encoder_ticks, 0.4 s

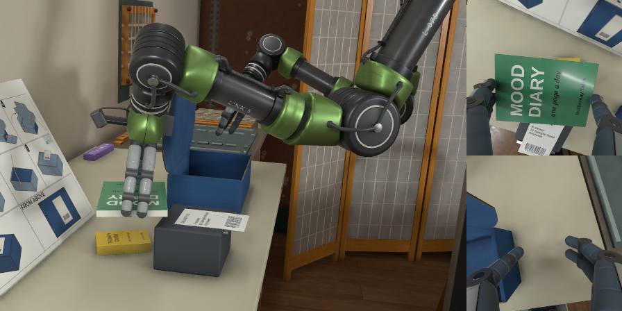R joints 12 -2 116 45 -92 88, 527 -223 920, 41 1 -91, -13 -99 -7, 65, tips 0 -41 145, 12 41 147, -12 40 147. L joints 26 21 91 43 -107 93, 582 379 922, 12 4 -99, 28 -96 0, 126, tips 0 80 142, 12 -80 144, -12 -80 143. Torso joints 649. Base. Camera 324 1221 1209, 12 -96 -24, -99 -14 6
2186,2025,3369,2565,1002,3053,65,0,-41,145,12,41,147,-12,40,147,2339,2287,3080,2533,834,3101,126,0,80,142,12,-80,144,-12,-80,143,649,0,0,2048

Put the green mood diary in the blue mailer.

2187,2025,3368,2565,1002,3053,65,0,-41,145,12,41,147,-12,41,147,2240,2153,3267,2533,826,3175,126,0,60,149,12,-63,150,-12,-63,149,649,0,0,2048
